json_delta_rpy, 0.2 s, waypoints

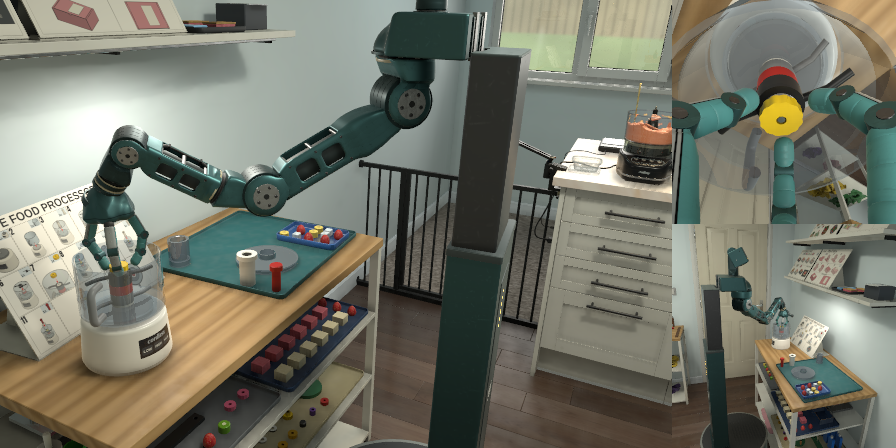R 531 367 208, -11 1 -99, -98 -14 11, 46, tips 0 -32 153, 27 16 152, -27 16 152. Base. Camera -258 1192 699, 35 -87 -35, -93 -38 2

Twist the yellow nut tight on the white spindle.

{"arm": {"position": {"x": 0.1, "y": -0.4, "z": -0.1}, "rotation": {"roll": 0.0, "pitch": 0.0, "yaw": 20.0}, "grip": 0.32, "thumb": {"thumb_x": 0.0, "thumb_y": -0.3, "thumb_z": -0.2}, "index": {"index_x": 0.1, "index_y": -0.4, "index_z": 0.2}, "middle": {"middle_x": -0.5, "middle_y": 0.0, "middle_z": 0.1}}}
